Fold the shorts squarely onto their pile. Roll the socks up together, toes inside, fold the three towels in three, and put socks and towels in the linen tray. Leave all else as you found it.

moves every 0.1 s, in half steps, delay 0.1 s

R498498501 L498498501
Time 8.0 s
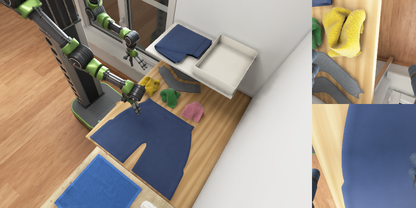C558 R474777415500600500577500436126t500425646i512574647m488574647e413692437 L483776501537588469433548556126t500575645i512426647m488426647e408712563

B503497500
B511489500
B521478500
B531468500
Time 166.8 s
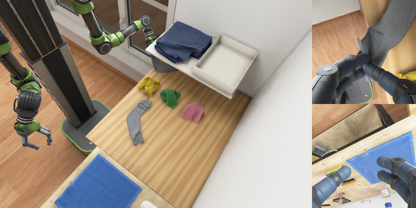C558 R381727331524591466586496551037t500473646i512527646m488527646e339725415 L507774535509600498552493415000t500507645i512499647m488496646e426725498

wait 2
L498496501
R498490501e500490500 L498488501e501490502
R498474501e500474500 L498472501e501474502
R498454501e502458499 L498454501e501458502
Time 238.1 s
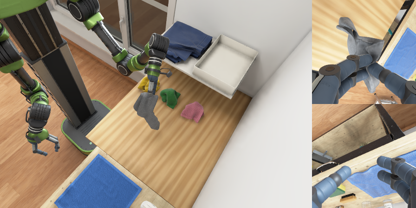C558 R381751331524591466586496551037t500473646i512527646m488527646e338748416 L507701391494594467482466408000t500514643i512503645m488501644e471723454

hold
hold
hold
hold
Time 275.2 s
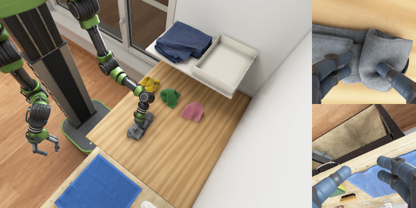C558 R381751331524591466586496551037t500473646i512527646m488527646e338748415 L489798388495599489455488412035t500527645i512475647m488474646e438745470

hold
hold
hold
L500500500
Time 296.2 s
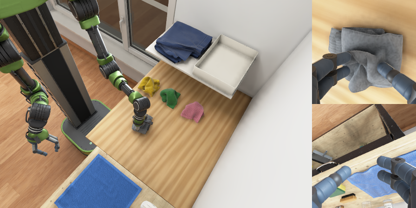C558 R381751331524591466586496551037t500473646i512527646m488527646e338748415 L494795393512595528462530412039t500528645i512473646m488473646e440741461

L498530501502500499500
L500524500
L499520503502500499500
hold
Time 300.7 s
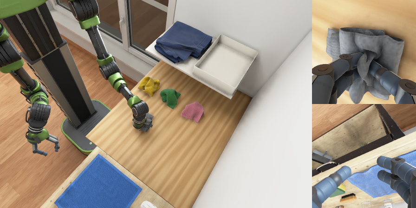C558 R381751331524591466586496551037t500473646i512527646m488527646e338748415 L495800396517591538464542417000t500510646i512493648m488494648e440740458

Lt500467479i500527485m500525485
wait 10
L499494503492500502500
L499488503485500506500
L502478503475502512500
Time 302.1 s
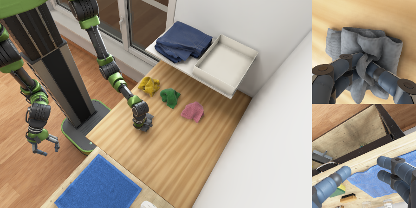C558 R381751331524591466586496551037t500473646i512527646m488527646e338748415 L495799396516592535464539415000t500508645i512493647m488495647e440741460

L501472502468502516500
L501468502461502517500
L500466500460502518500
L500468500458502519500
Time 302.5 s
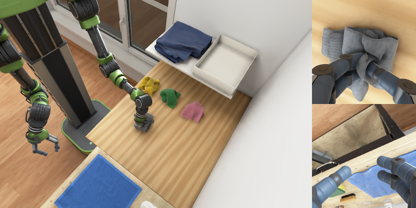C558 R381751331524591466586496551037t500473646i512527646m488527646e338748415 L495794395507598516460517410000t500508645i512493647m488495647e440743466

L502468499458502519500
L500470500458502519500
L499470498460502518500
L499472498461502520500
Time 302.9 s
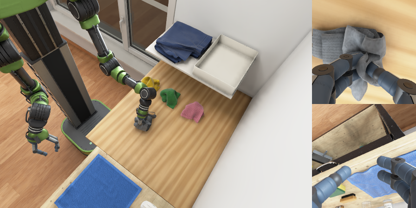C558 R381751331524591466586496551037t500473646i512527646m488527646e338748415 L495789394497600491459491409000t500508645i512493647m488495647e439744471

L496474497461502520500
L498474497459502521500
L496478497458500519500
L496482497458500519500
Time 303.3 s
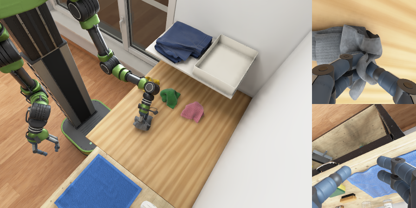C558 R381751331524591466586496551037t500473646i512527646m488527646e338748415 L495785393486594469460466415000t500508645i512493647m488495647e439745475

L495490496461502520500
L496494493461502520500
L496496493461502520500
L496498493459502521500
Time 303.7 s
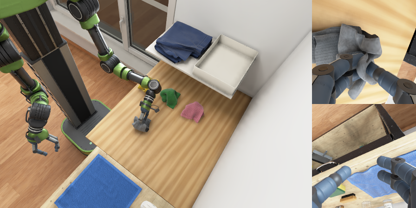C558 R381751331524591466586496551037t500473646i512527646m488527646e338748415 L494784391475582448465443426000t500507645i512494647m488495647e439745477

L493500492458502519500
L493500492458502519500
L493500492461500520500
L493500492466500517500
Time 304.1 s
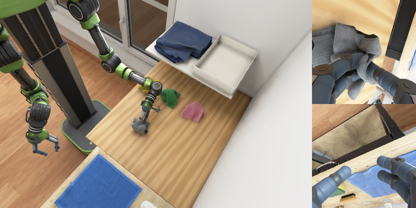C558 R381751331524591466586496551037t500473646i512527646m488527646e338748415 L493783389467564431471423442000t500507645i512494647m488495647e441745478

L496500493473500513500
hold
hold
hold
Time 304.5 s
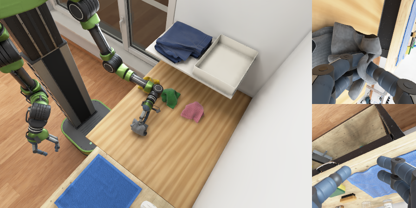C558 R381751331524591466586496551037t500473646i512527646m488527646e338748415 L492783388463554424476416452000t500507645i512494647m488495647e443744477

hold
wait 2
L498504501
L498510501
L498518501
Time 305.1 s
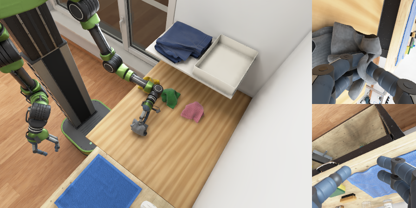C558 R381751331524591466586496551037t500473646i512527646m488527646e338748415 L492784388463554424476416452000t500507645i512494647m488495647e443744477

L498522501
L498526501
L499528503
L501526506502500499500
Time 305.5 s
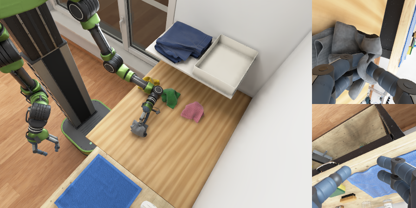C558 R381751331524591466586496551037t500473646i512527646m488527646e338748415 L492788388463554424476416452000t500507645i512494647m488495647e445744476

L504524511505500497500
L506520515
L506518519505500497500
L506514519505500497500
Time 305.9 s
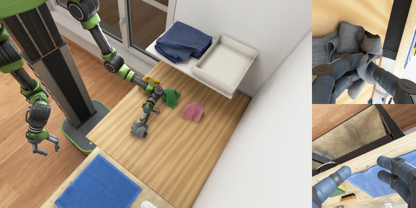C558 R381751331524591466586496551037t500473646i512527646m488527646e338748415 L493792390464556425475417450000t500507645i512494647m488495647e446743476

L506510515
L503504510
hold
hold
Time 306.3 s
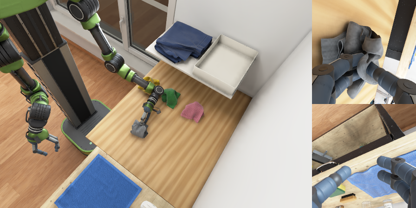C558 R381751331524591466586496551037t500473646i512527646m488527646e338748415 L494794392464558426474418448000t500507645i512494647m488495647e446743476

hold
L500500504503500498500
L502502508505500497500
L506504515509500495500
L508506518512500493500
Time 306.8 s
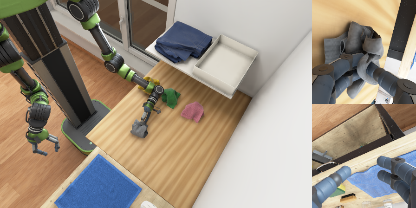C558 R381751331524591466586496551037t500473646i512527646m488527646e338748415 L495794393465560428473420446000t500507645i512494647m488495647e446744477

L509508520517500493500
L509508520517500493500
L508506518514500492500
L506504515510500494500
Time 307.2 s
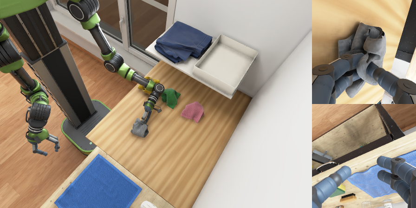C558 R381751331524591466586496551037t500473646i512527646m488527646e338748415 L497796397468568434470426439000t500507645i512494647m488495647e445744478

hold
hold
hold
hold
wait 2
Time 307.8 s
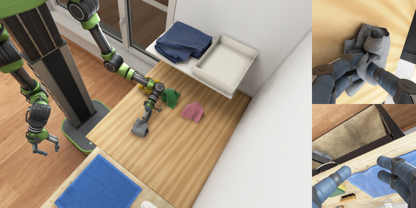C558 R381751331524591466586496551037t500473646i512527646m488527646e338748415 L497796398469570436469428437000t500508645i512494647m488495647e445744478

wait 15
Lt500471482i500524487m500523487
Lt500483489i500513492m500512492
Lt500503498i500496498m500494498
Lt500514501i500486500m500485500
Lt500516501i500484500m500483500
Lt500516502i500486501m500486501
Lt500506500i500494500m500494500
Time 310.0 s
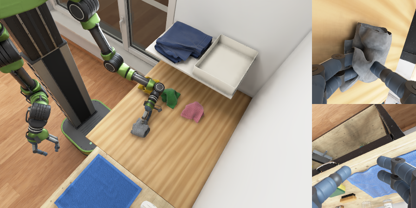C558 R381751331524591466586496551037t500473646i512527646m488527646e338748415 L497796398469570436469428437025t500522645i512480646m488480646e445744478

Lt500501500i500499500
Lt500498500i500501500m500501500
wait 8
L501496506503500498500
L504492511507500496500
L508484518512500493500
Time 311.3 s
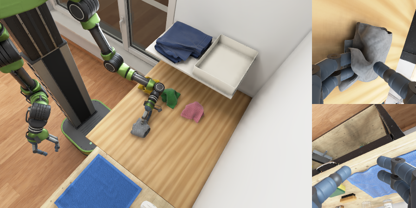C558 R381751331524591466586496551037t500473646i512527646m488527646e338748415 L497796398469571436469429437027t500522646i512478646m488478646e444744478

L507476521516500491500
L505470518519500489500
L504466511524500489500
L502462503527500487500
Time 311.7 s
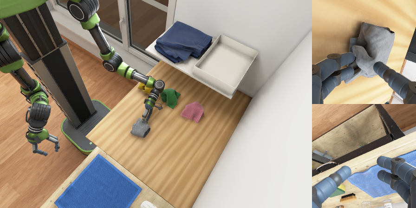C558 R381751331524591466586496551037t500473646i512527646m488527646e338748415 L499793401473578443465437430027t500522646i512478646m488478646e442745479

L500462500531500485500
L496462497531500482500
L495460496531500482500
L494458494532500484500
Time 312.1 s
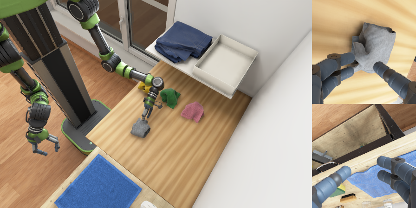C558 R381751331524591466586496551037t500473646i512527646m488527646e338748415 L499787401480589458461453421027t500522646i512478646m488478646e440745478

L496458493531500485500
L496464493525500488500
L497472495519500489500
L498482497
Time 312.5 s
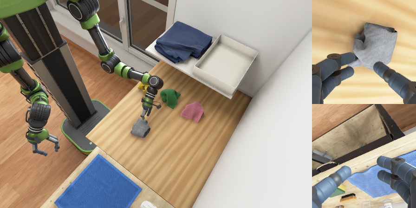C558 R381751331524591466586496551037t500473646i512527646m488527646e338748415 L499781401487596474458471414027t500522646i512478646m488479646e441745475

hold
hold
hold
hold
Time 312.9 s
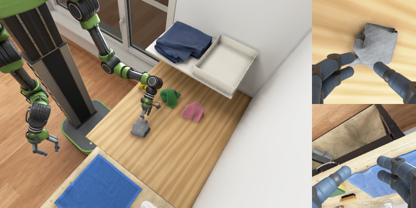C558 R381751331524591466586496551037t500473646i512527646m488527646e338748415 L499779400489597477457475413027t500522646i512478646m488479646e441745475

L508498493t500509500i500491500m500491500
L518498483t500517500i500483500m500483500
L533498468502502499500t500524500i500476500m500476500
L543500458t500519500i500480500m500480500
L551500451502504499500
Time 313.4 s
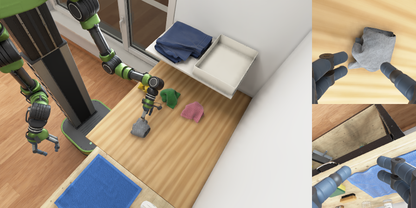C558 R381751331524591466586496551037t500473646i512527646m488527646e338748415 L502779397489597477457475413062t500541646i512461647m488461647e446742471

L551500448
L550500447502504499500i500498500
L550502447
L549506448501504497500
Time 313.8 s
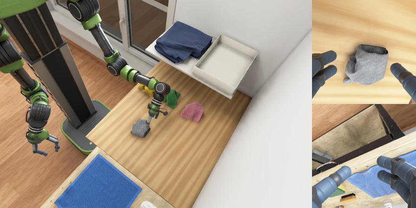C558 R381751331524591466586496551037t500473646i512527646m488527646e338748415 L511780388489597479455476414078t500548646i512453647m488453646e456736463

L549510448
L546518447499504498500
L543524446
L540530448500504500500
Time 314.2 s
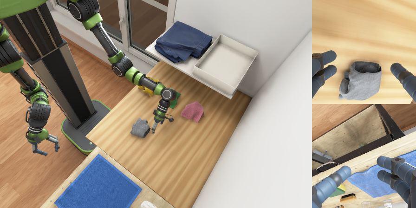C558 R381751331524591466586496551037t500473646i512527646m488527646e338748416 L520782379489597479453476415079t500548646i512452647m488452646e465727455

L539532451
L532530459
L522524469
L511514482
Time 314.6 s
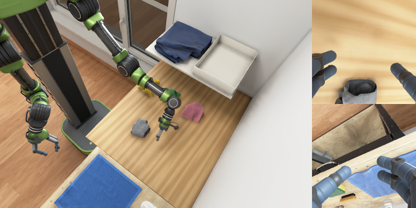C558 R381751331524591466586496551037t500473646i512527646m488527646e338748416 L526788371488597480452476416079t500548646i512452647m488452646e475714446

hold
hold
hold
hold
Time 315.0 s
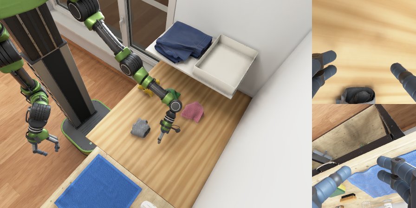C558 R381751331524591466586496551037t500473646i512527646m488527646e338748416 L528789369488597480452476416079t500548646i512452647m488452646e477711445

hold
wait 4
L488492507502500499500t500509500i500492500m500492500
L477484513503500498500t500517500i500483500m500483500
L462476519507498496500t500520500i500481500m500481500
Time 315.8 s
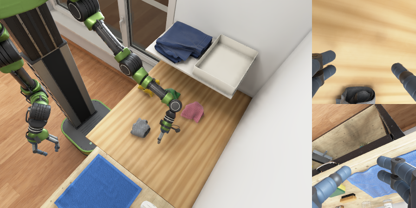C558 R381751331524591466586496551037t500473646i512527646m488527646e338748416 L526789370489597480452477415092t500555646i512446647m488446647e475714446

L449468524510496494500i500485500m500485500
L442468528512494493500
L440470531512492493500
L438478532512492493500t500501500
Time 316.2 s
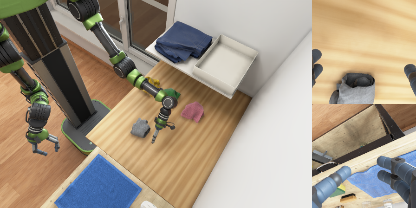C558 R381751331524591466586496551037t500473646i512527646m488527646e338748416 L518784374493599486453484413121t500569646i512431647m488431647e463727452

L436484533514492492500
L434492534514492492500
L433496533515494494500
L433504533515494494500
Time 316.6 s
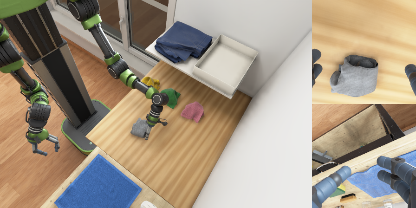C558 R381751331524591466586496551037t500473646i512527646m488527646e338748416 L507782379498600494457494410122t500570646i512431647m488431647e453735457

L435508532515494494500
L438516532515492494500
L441520530515492494500
L451520527510494494500
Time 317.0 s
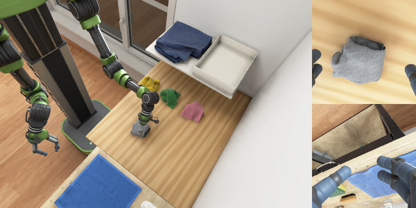C558 R381751331524591466586496551037t500473646i512527646m488527646e338748415 L497784384501600503461503408122t500570646i512431647m488431647e444740461

L462518521509496495500
L477512515
hold
hold
